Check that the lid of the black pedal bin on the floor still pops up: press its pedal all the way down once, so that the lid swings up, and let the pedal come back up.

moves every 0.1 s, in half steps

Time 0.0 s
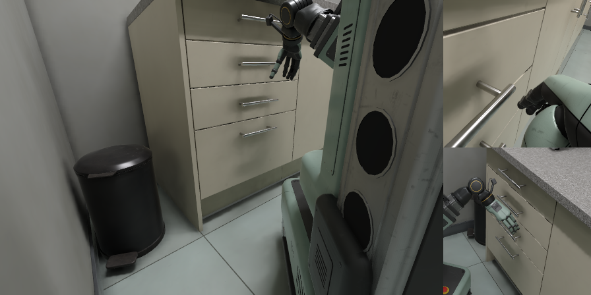C520 R554506457469591528567500574096t515488623i521606624m504606625r487607622e565475403

hold
R492506487496502499500t500503501i500497501m500496500r500496500
R477516466490504500500t500505501i500495501m500495500r500495500
R457532440482506501500m500495500r500495500
R441544424478508500500t500504500i500495500m500495500r500495500
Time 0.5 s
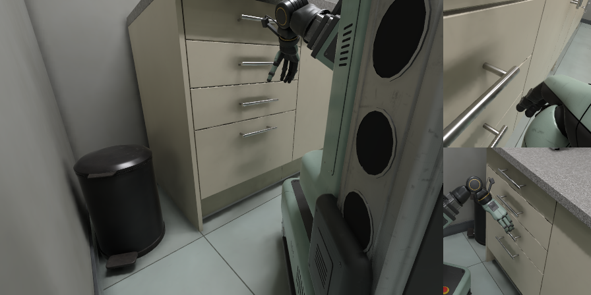C520 R549509450469592523569505572093t515493624i521600625m504601625r488601622e561476400

R430554416476508500500t500506500i500495500m500495500r500495500
R427560413476508500500t500506500i500495500m500495500r500495500
R424564415478508500500t500506500i500495500m500495500r500495500
R422566419480506501500t500506500i500495500m500495500r500495500
R419570422482506501500t500506500i500495500m500495500r500495500
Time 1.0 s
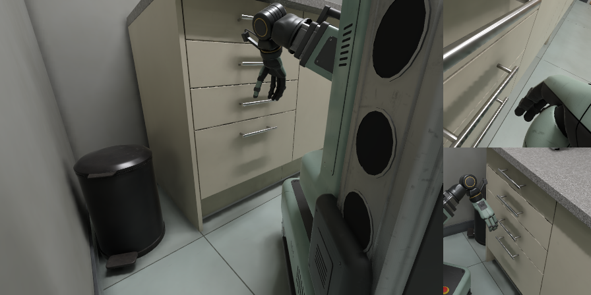C520 R533523431471595510573516566074t515503624i521591625m504593625r488593622e548483392

R418572428484504501500t500506500i500495500m500495500r500495500
R416576432486502502500t500505500i500495500m500495500r500495500
R415578434485502504500t500505500i500495500m500495500r500495500
R415580438t500505500i500495500m500495500r500495500
R414580440489500504500t500505500i500495500m500495500r500495500
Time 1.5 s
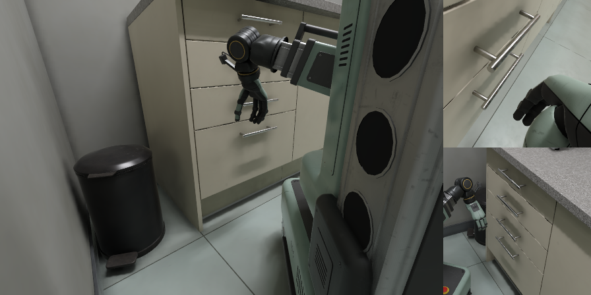C520 R514540416470595502575522563058t515511624i521583625m504585625r488584622e534493384

R414582444t500504500i500495500m500495500r500495500
R411582447493500503500t500504500i500495500m500495500r500495500
R411584449495500503500t500504500i500495500m500495500r500495500
R412584452495498505500t500504500i500495500m500495500r500495500
R412586454t500504500i500495500m500495500r500495500
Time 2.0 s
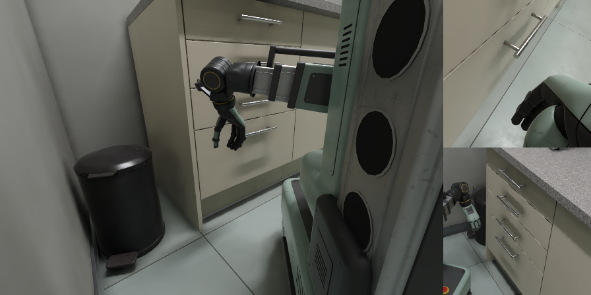C520 R495559405468595498574526562044t515517624i521575625m504577625r488576622e518507377

R414586456497496506500t500504500i500495500m500495500r500495500
R412586456497496506500t500504500i500495500m500495500r500495500
R414586456497496506500t500504500i500495500m500495500r500495500
R412586458497498506500t500504500i500495500m500495500r500495500
R413586460499498508500t500504500i500495500m500495500r500495500
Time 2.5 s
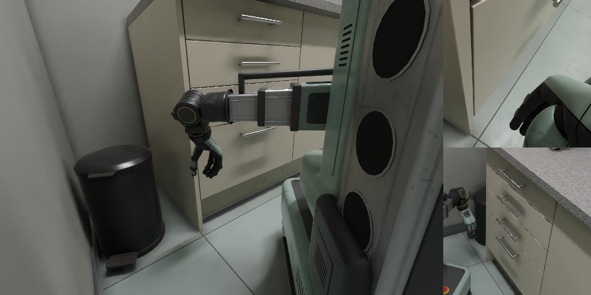C520 R475579395465594497571529564030t515523624i521567625m504568625r488568622e502521371

R411586460499496508500t500504500i500495500m500495500r500495500
R414586458499496508500t500504500i500495500m500495500r500495500
R412588458497496508500t500504500i500495500m500495500r500495500
R412588458497496508500t500504500i500495500m500495500r500495500
R412586458495496507500t500505500i500494500m500495500r500495500
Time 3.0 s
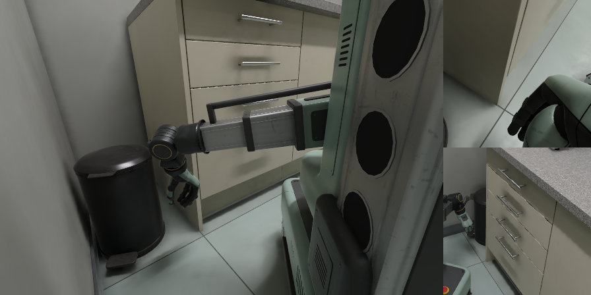C520 R455599385460591495568534565016t515529624i521559626m504560625r488560622e486538364

R414584458494496509500t500505500i500494500m500495500r500495500
R414584456494496509500t500505500i500494500m500495500r500495500
R412584454494498511500t500505500i500494500m500495500r500495500
R420576457493498509500t499505500m500495500r500495500
R435562463493498509500t499505500m500496500
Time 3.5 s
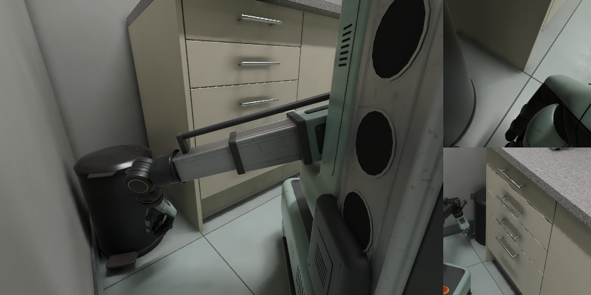C520 R436617375454588490564541565000t515537624i521551626m504552626r488552622e470554358

R457540475t500505500
R480520487t500505500
Rt501505498i500497498m500498499
Rt502517493i499490495m500495497
Rt503522490i499487494m500494496
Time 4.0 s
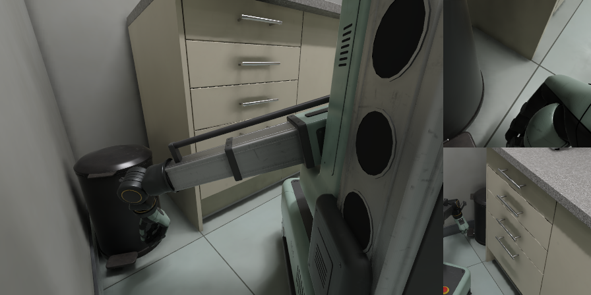C520 R432621373452587488563543565000t514543623i521550625m504549624r488551622e465559356

Rt502512496i499492497m500497499
Rt501501500i500498500m500500501
hold
R500494500t500501499
hold
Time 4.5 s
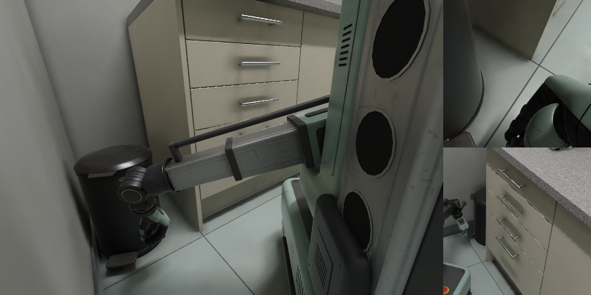C520 R432621373452587488563543565000t514541624i522551626m504549625r488551622e466558356

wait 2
Rt501503499
R500502502
R500510502e500514502
R500518500
R500516500e500520500
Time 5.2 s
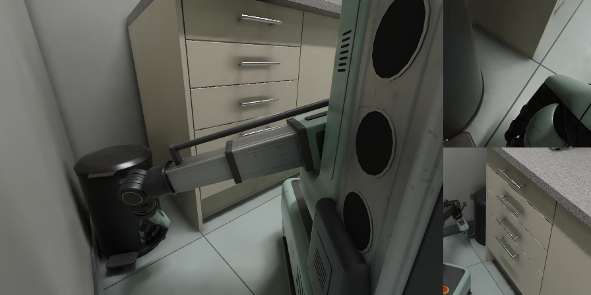C520 R432623373453587488563543565000t515541624i522550626m504549625r488551622e465560356

hold
hold
hold
Rt501504500i499497499
hold
Rt501504499
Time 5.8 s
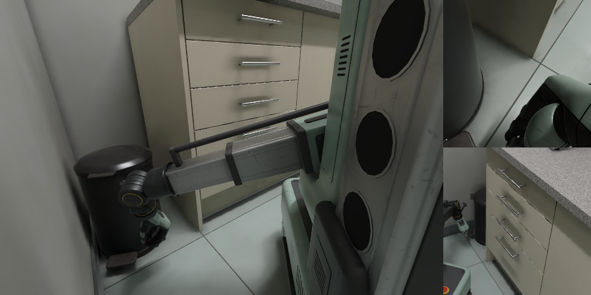C520 R432624373452587488563543565000t514541624i521550626m504549625r488551622e465561356

R481504503498500498500t501502499i500498499
R452514509499502494500i500499499
R421530516500506488500t501503498i500499499
R404546519503508484500t501504499
R408562518503508484500
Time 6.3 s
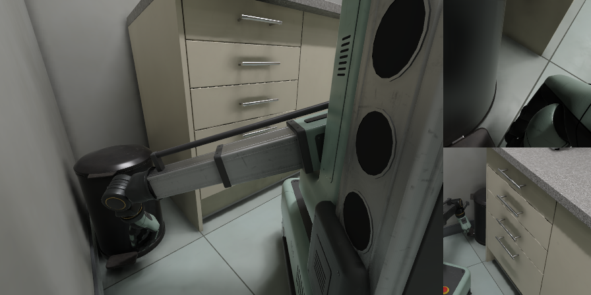C520 R421628375458590489567539563000t514539624i521548625m504549625r488551622e451566358

R429572515502506486500
R456572509502506490500
R481562505
R494552501t501503499
R500544500
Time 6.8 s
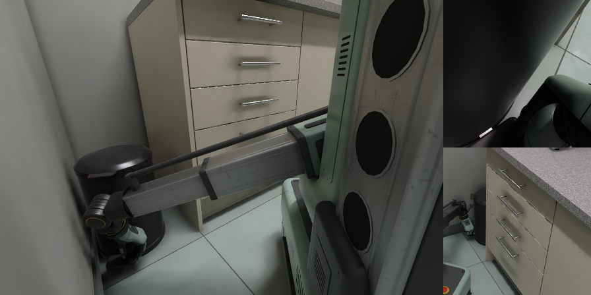C520 R412643377464593492572533561000t514539624i521548625m504547624r488550621e436579359

R500542500t501504498
R498552498t501505498
R498552498i501504501
R496548497t501506498
R496538497i501506502
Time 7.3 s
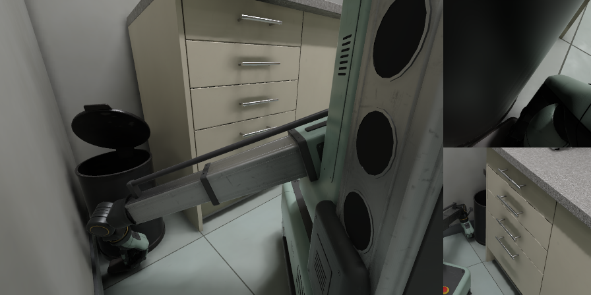C520 R412649378464593492572533561000t513536624i521544623m504545623r488549620e436585360

Rt501506498
hold
hold
Ri501507502
Rt501505499
R496508497i502507502
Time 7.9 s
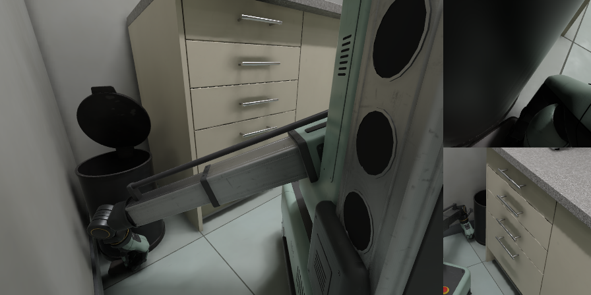C520 R412651378463593492572533561000t513536624i521544623m504546623r488549621e436586360

R496486497i502507502
R498458498t500505498
R502426498t500504498i501506501
R519404497i501504500m500501500
R546398493
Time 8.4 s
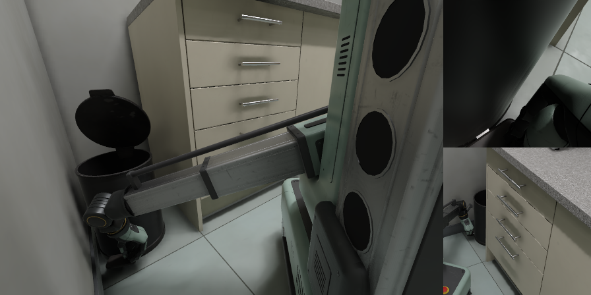C520 R413639377464593492572533561000t513538623i522548625m504549625r488551622e437577359

R560412491i500504500
R546444493i500503500
R523476498t501503500i500503500
hold
hold
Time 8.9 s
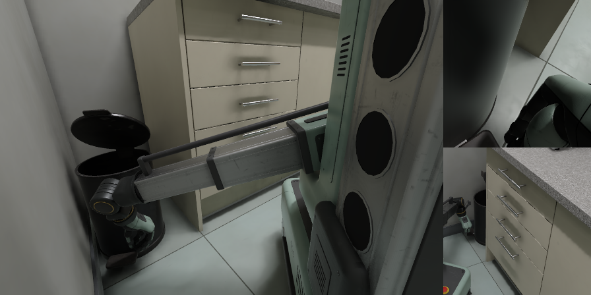C520 R421630376464593492572533561000t513539624i522548625m504549625r488551622e446567358

Ri501503500
Ri501503500
R516488499500498502500t500498501i501508502m500505502r499505501
R549472498499496508500t500477504i502526505m499521505r498523505
R582456497498494512500t500456501i504548502m500548502r499545502
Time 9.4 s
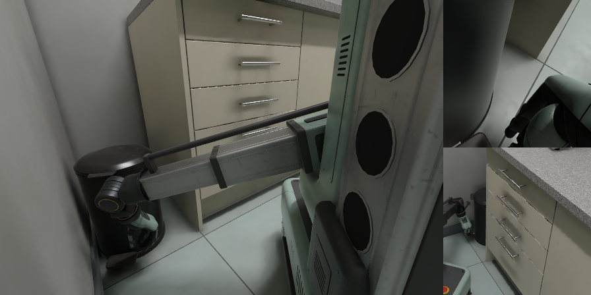C520 R425627376462592491570535562024t513525627i523564629m503564629r486567626e449565358

R604446498497492516500t501454496i501546498m500548498r500544498
R606444497497492516500t501470495i498533494m501531496r502528496
R596450497498494514500m500513497r501514497
R567464499498496510500t501496499i498509497
R536480500499498506500t501500500
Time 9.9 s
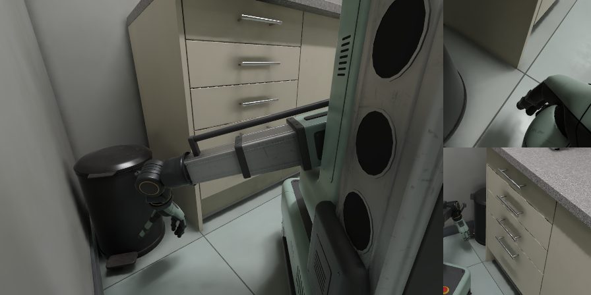C520 R444617375453587488563543564096t515486623i522604625m504606625r487607622e476556358

Rm500501500
Ri500502499
hold
Ri500502499
Ri500503499
hold
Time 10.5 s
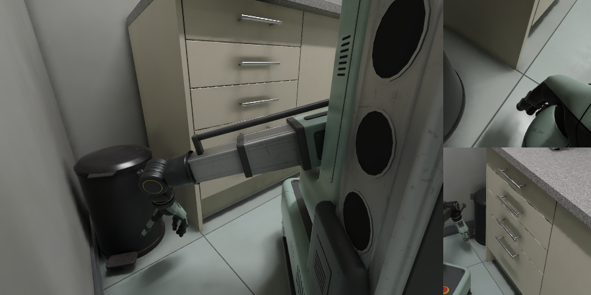C520 R445617375453587488563543564096t515487623i521603625m504606625r487607622e478555358

hold
hold
hold
hold
hold
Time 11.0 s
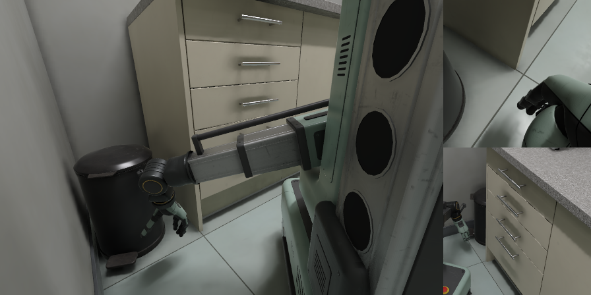C520 R445617375453587488563543564096t515487623i521605625m504606625r487607622e478555358

hold
hold
hold
hold
hold
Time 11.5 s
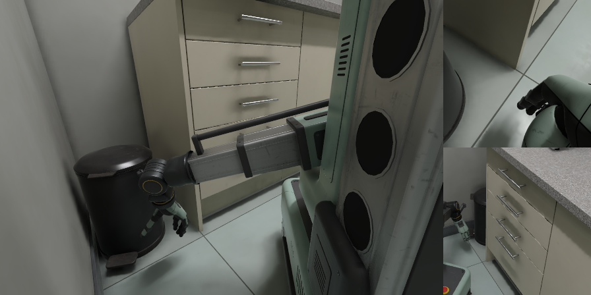C520 R445617375453587488563543564096t515487623i521605625m504606625r487607622e478555358

done
